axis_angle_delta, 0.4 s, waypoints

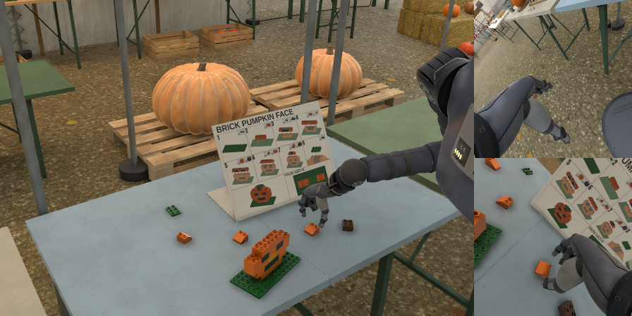R 277 -410 851, 0 1 -100, 58 -81 0, 33, tips 15 14 124, 15 79 125, 6 43 74, -10 40 66, -22 39 59. L 185 249 866, -6 -2 -100, -100 -6 6, 96, tips 15 12 123, 21 -106 124, 4 -106 125, -13 -107 122, -28 -104 102. Base. Camera 638 711 1676, -10 -87 -48, -99 11 2

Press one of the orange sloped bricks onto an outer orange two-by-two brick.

right position: -0.5 -0.4 -0.7; rotation: -0.94 0.31 -0.15 0.2; gripper: 3.3; thumb: 0.0 0.0 0.0; index: 0.1 0.1 0.0; middle: 0.0 0.0 0.0; ring: 0.0 0.0 0.0; little: 0.0 0.0 0.0
left position: 0.0 0.0 0.0
base: 0.0 0.0 0.0
